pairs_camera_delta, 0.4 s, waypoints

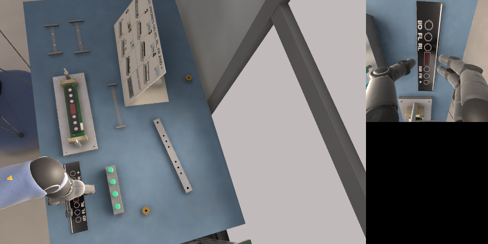R -395 263 1032, -17 35 92, -96 15 -23, 54, tips 0 -39 177, 15 38 178, -15 37 178. Base. Camera 2002, 16 -34 -93

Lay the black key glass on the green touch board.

position x=-3 y=+8 z=+20 rotation rx=+0.1 ry=+0.0 rz=-0.7 thumb thumb_x=+0 thumb_y=+0 thumb_z=+0 index index_x=+0 index_y=+0 index_z=+0 middle middle_x=+0 middle_y=+0 middle_z=+0 | base forward=+0 left=+0 turn_left=+0.0
